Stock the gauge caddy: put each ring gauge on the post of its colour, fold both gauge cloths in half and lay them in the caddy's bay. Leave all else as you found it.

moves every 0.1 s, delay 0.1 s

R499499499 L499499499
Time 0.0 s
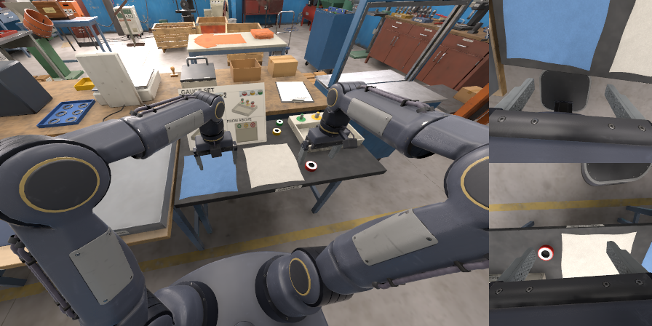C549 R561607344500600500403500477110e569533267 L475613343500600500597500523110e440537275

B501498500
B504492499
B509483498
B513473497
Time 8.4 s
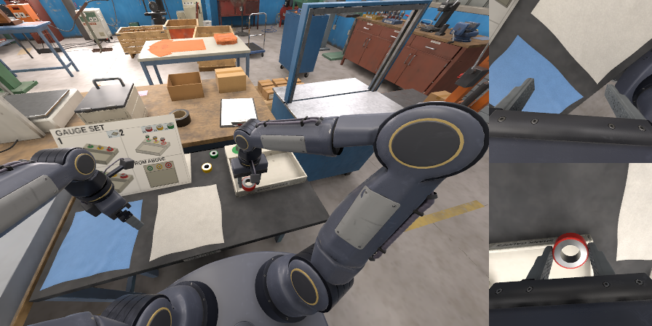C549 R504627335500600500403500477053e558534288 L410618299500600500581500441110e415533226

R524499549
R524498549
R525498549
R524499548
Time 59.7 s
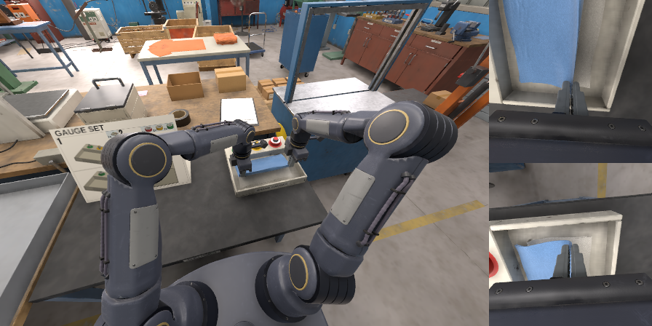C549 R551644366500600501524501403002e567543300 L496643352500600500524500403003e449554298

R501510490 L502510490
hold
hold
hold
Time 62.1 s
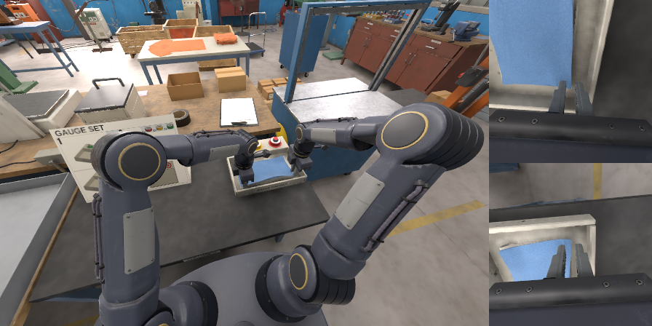C549 R553644357500600500524500403014e568540295 L498644344500600500524500403014e448550295

R499471499 L500472499
R499485499 L499485498
L499497499
hold
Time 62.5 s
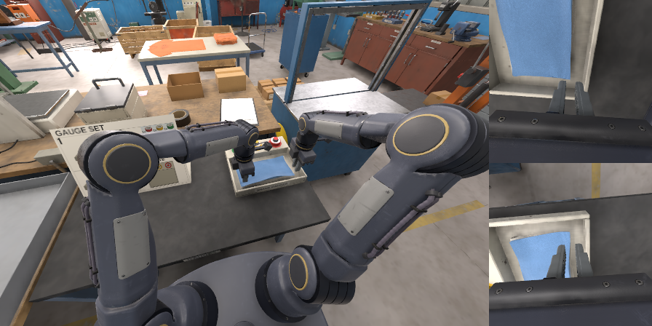C549 R553635357500600500524500403014e568538290 L498635344500600500524500403014e447548291

R500499499
hold
hold
R500499499
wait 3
R506489490500500500540 L487490485500500500540
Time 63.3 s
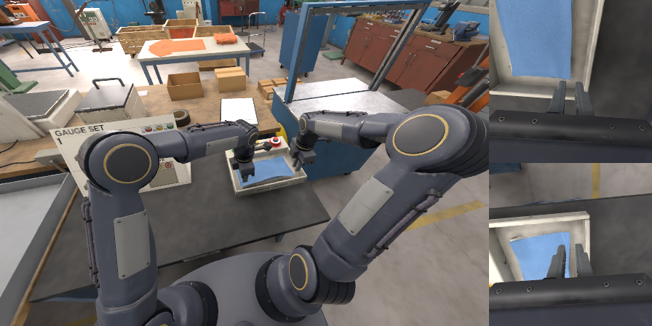C549 R553635357500600500524500403014e568538290 L498635344500600500524500403014e447548291

R512480481500500500540 L474480472500500500540
R515474475500500500540 L467474464501500500540
R515474476500500500540 L466474464500500500540
R516475477500500500540 L467475465500500500540
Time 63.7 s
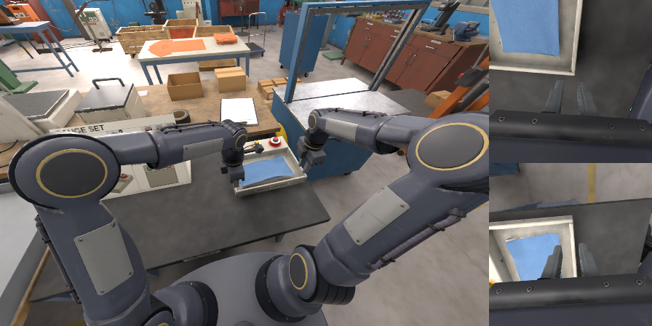C549 R559627350500600500524500403032e569536282 L488628333500600501524500403029e439541282

R515477478500500500540 L469477467499500500540
R511481482499500500536 L474482473499500500540
R508487487 L482487481
R505493493 L490493490
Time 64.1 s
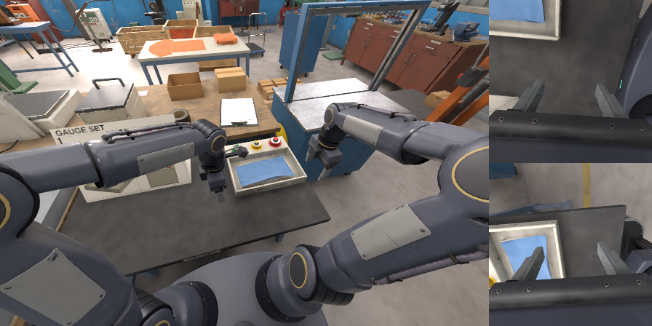C549 R564619342500600500524500403089e570533270 L476619321501600500524500403086e428534266

L496497495500500501500
hold
hold
hold
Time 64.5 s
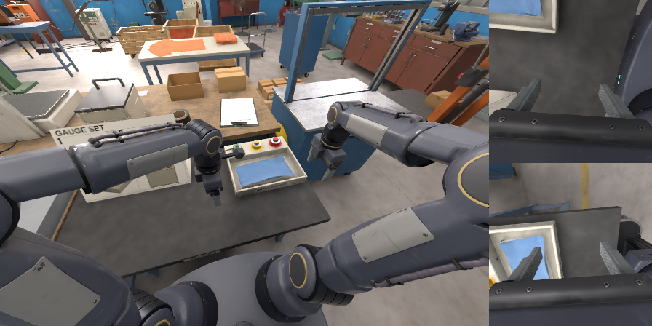C549 R565618341500600500524500403090e569533268 L474618319500600500524500403090e426534263

L500499499
hold
hold
hold
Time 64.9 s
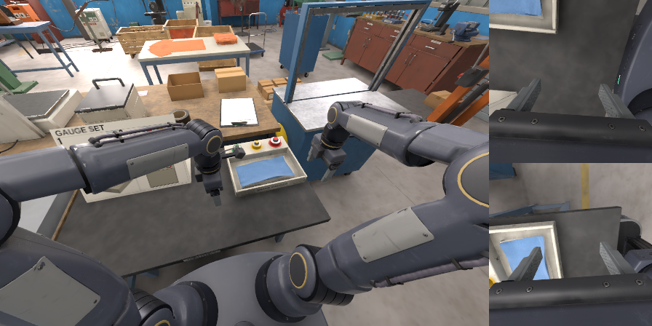C549 R565618341500600500524500403090e570533268 L474618319500600500524500403090e426534263

hold
hold
hold
hold
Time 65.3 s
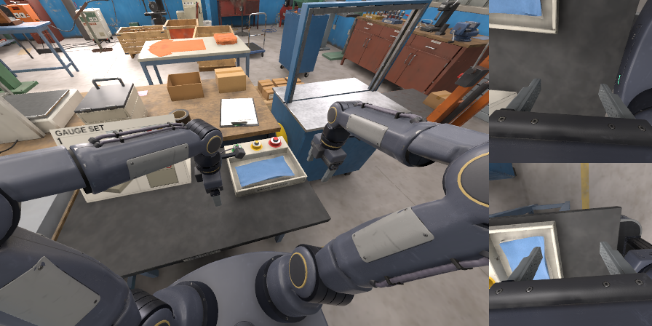C549 R565618341500600500524500403090e570533268 L474618319500600500524500403090e426534263

done
